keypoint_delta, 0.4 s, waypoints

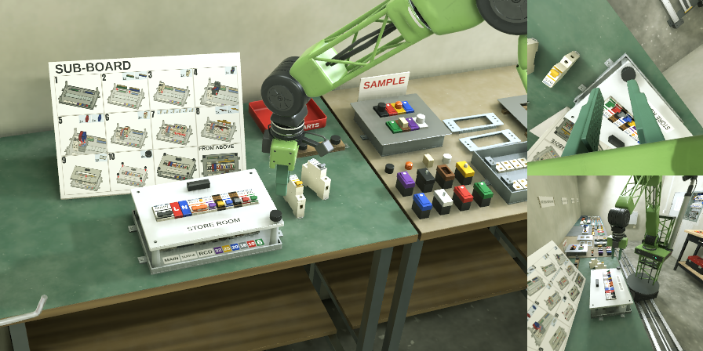R 91 1022 1281, 0 100 1, -15 1 -99, 32. Base. Camera 1165, 3 61 79, 100 -5 0

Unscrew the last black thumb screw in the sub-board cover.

R491543482504501498495500499 B500500500
